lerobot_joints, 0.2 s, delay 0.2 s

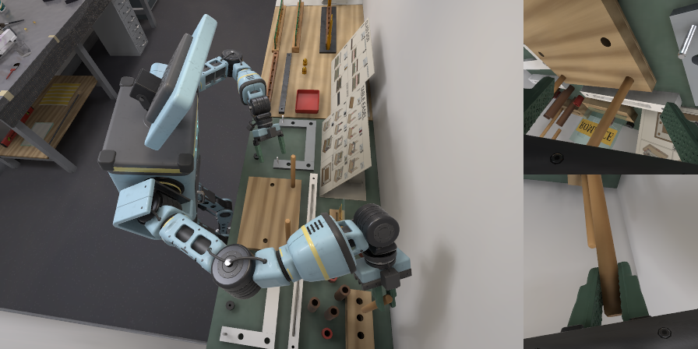R joints 128 44 -103 60 -118 101 -93, 596 -540 363, 13 -63 -77, 98 20 0, 17. L joints 82 53 -80 129 -102 47 -157, 378 68 138, 14 -69 -71, 79 51 -34, 110. Torso joints 485. Base. Camera 372 -605 1084, -4 52 -85, 99 -7 -9
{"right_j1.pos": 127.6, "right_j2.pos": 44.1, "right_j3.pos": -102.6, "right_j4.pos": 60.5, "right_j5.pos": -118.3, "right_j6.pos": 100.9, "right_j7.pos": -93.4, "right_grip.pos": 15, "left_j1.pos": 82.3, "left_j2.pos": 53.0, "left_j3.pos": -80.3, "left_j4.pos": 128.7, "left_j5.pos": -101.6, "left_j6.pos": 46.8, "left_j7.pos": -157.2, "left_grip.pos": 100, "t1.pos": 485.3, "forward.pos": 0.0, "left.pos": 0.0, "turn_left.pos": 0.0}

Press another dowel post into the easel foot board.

{"right_j1.pos": 136.6, "right_j2.pos": 46.0, "right_j3.pos": -99.5, "right_j4.pos": 75.9, "right_j5.pos": -112.1, "right_j6.pos": 98.8, "right_j7.pos": -107.7, "right_grip.pos": 0, "left_j1.pos": 82.4, "left_j2.pos": 53.0, "left_j3.pos": -80.2, "left_j4.pos": 128.8, "left_j5.pos": -101.7, "left_j6.pos": 47.0, "left_j7.pos": -157.0, "left_grip.pos": 100, "t1.pos": 484.7, "forward.pos": 0.0, "left.pos": 0.1, "turn_left.pos": 0.0}
